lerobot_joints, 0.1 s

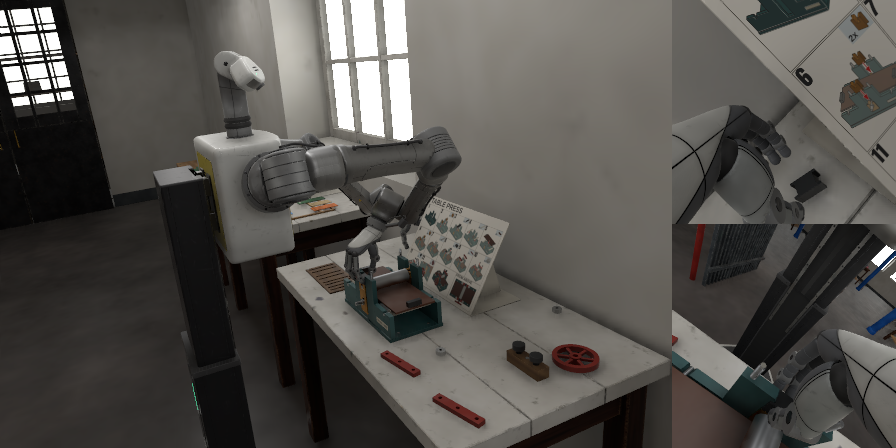R joints 91 15 -115 86 -43 62 58, 374 59 150, -1 -1 -100, -100 -5 1, 17, tips 16 34 134, 25 67 135, 6 66 135, -11 66 131. L joints 66 55 -116 61 -8 6 118, 743 389 65, 0 0 -100, -96 28 0, 54, tips 13 -16 134, 25 -86 135, 6 -86 135, -11 -87 132. Torso joints 851. Base. Camera -210 -1280 794, 34 89 -31, 92 -39 -11
{"right_j1.pos": 90.8, "right_j2.pos": 15.3, "right_j3.pos": -114.7, "right_j4.pos": 85.5, "right_j5.pos": -43.2, "right_j6.pos": 62.1, "right_j7.pos": 57.8, "right_grip.pos": 16, "right_thumb_x.pos": 15.8, "right_thumb_y.pos": 33.7, "right_thumb_z.pos": 133.8, "right_index_x.pos": 25.4, "right_index_y.pos": 66.5, "right_index_z.pos": 135.4, "right_middle_x.pos": 6.0, "right_middle_y.pos": 66.4, "right_middle_z.pos": 135.1, "right_ring_x.pos": -11.1, "right_ring_y.pos": 65.8, "right_ring_z.pos": 131.2, "left_j1.pos": 66.3, "left_j2.pos": 55.1, "left_j3.pos": -116.0, "left_j4.pos": 60.5, "left_j5.pos": -7.9, "left_j6.pos": 5.8, "left_j7.pos": 118.2, "left_grip.pos": 52, "left_thumb_x.pos": 12.9, "left_thumb_y.pos": -15.8, "left_thumb_z.pos": 133.8, "left_index_x.pos": 24.6, "left_index_y.pos": -85.8, "left_index_z.pos": 135.3, "left_middle_x.pos": 6.5, "left_middle_y.pos": -85.7, "left_middle_z.pos": 135.3, "left_ring_x.pos": -11.4, "left_ring_y.pos": -87.0, "left_ring_z.pos": 131.6, "t1.pos": 851.4, "forward.pos": 0.0, "left.pos": 0.0, "turn_left.pos": 0.0}

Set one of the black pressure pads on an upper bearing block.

{"right_j1.pos": 90.8, "right_j2.pos": 15.3, "right_j3.pos": -114.7, "right_j4.pos": 85.5, "right_j5.pos": -43.2, "right_j6.pos": 62.1, "right_j7.pos": 57.7, "right_grip.pos": 3, "right_thumb_x.pos": 15.8, "right_thumb_y.pos": 32.7, "right_thumb_z.pos": 133.8, "right_index_x.pos": 24.4, "right_index_y.pos": 66.5, "right_index_z.pos": 135.4, "right_middle_x.pos": 7.0, "right_middle_y.pos": 66.4, "right_middle_z.pos": 135.1, "right_ring_x.pos": -11.1, "right_ring_y.pos": 66.8, "right_ring_z.pos": 131.2, "left_j1.pos": 65.5, "left_j2.pos": 53.8, "left_j3.pos": -115.9, "left_j4.pos": 59.9, "left_j5.pos": -7.5, "left_j6.pos": 4.7, "left_j7.pos": 118.4, "left_grip.pos": 40, "left_thumb_x.pos": 13.9, "left_thumb_y.pos": -22.8, "left_thumb_z.pos": 133.8, "left_index_x.pos": 24.6, "left_index_y.pos": -77.8, "left_index_z.pos": 135.3, "left_middle_x.pos": 6.5, "left_middle_y.pos": -77.7, "left_middle_z.pos": 135.3, "left_ring_x.pos": -11.4, "left_ring_y.pos": -79.0, "left_ring_z.pos": 131.6, "t1.pos": 851.4, "forward.pos": 0.0, "left.pos": 0.0, "turn_left.pos": 0.0}
